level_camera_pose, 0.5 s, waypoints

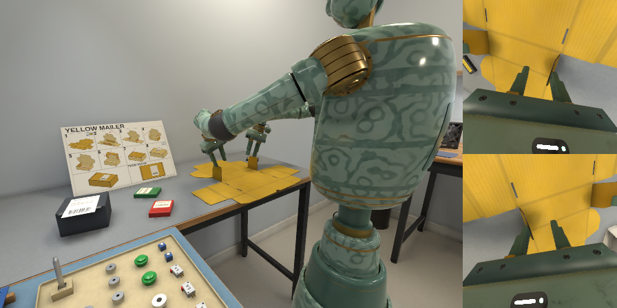R 102 282 1081, -28 94 -22, -72 -35 -59, 42. L -56 282 950, 27 93 23, -73 36 -59, 42. Base. Camera 374, 0 25 97, 100 1 0
R525570520472594478428465441042 L486570488527593523427536441042 B500500500

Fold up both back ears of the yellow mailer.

R517578514465589471431455443042 L494578494535589529431546444042
